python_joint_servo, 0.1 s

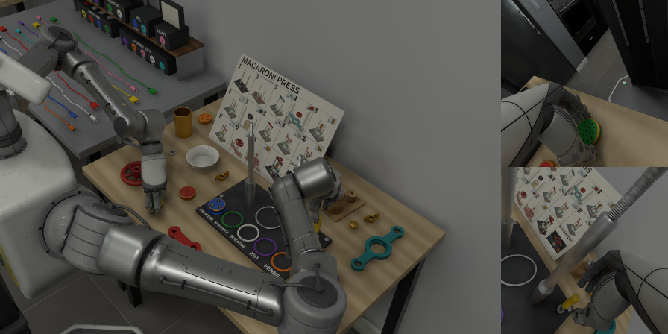R joints 50 75 -58 120 56 -56 41, 630 -307 893, 0 -5 -100, 92 39 -2, 35, tips 14 25 134, 26 76 135, 7 77 135, -11 43 71. L joints 68 59 -91 132 94 -42 -45, 394 100 776, 0 -1 -100, 51 86 -1, 41, tips 14 -21 134, 26 -77 136, 7 -78 135, -11 -47 60. Torso joints 661. Base. Camera -134 -847 1869, 52 53 -67, 73 -68 2
right.servo_j([0.866, 1.307, -1.005, 2.095, 0.971, -0.969, 0.711])
right.gripper.move(0.035)
right.move_thumb(0.014, 0.025, 0.134)
right.move_index(0.026, 0.076, 0.135)
right.move_middle(0.007, 0.077, 0.135)
right.move_ring(-0.011, 0.043, 0.071)
left.servo_j([1.187, 1.027, -1.583, 2.301, 1.640, -0.735, -0.789])
left.gripper.move(0.041)
left.move_thumb(0.014, -0.021, 0.134)
left.move_index(0.026, -0.077, 0.136)
left.move_middle(0.007, -0.078, 0.135)
left.move_ring(-0.011, -0.047, 0.060)
torso.move(0.661)
base.move(0.000, 0.000, 0.000)

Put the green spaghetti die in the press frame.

right.servo_j([0.861, 1.305, -1.003, 2.088, 0.972, -0.957, 0.708])
right.move_thumb(0.015, 0.025, 0.134)
right.move_index(0.026, 0.077, 0.135)
right.move_middle(0.007, 0.076, 0.135)
left.servo_j([1.186, 1.026, -1.584, 2.301, 1.637, -0.734, -0.789])
left.gripper.move(0.026)
left.move_thumb(0.015, -0.042, 0.129)
left.move_index(0.025, -0.066, 0.133)
left.move_middle(0.007, -0.067, 0.132)
left.move_ring(-0.011, -0.046, 0.061)
